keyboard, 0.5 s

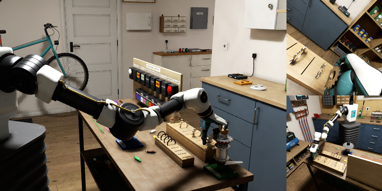R 294 492 1153, 0 100 0, 92 0 39, 48, tips 15 5 124, 15 93 125, 6 43 71, -10 40 63, -21 39 57. Base. Camera 581, 0 25 97, 100 -1 0

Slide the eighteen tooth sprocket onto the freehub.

> r13 x15 index 0 -1 0 ring 0 0 -1 little 0 1 -1
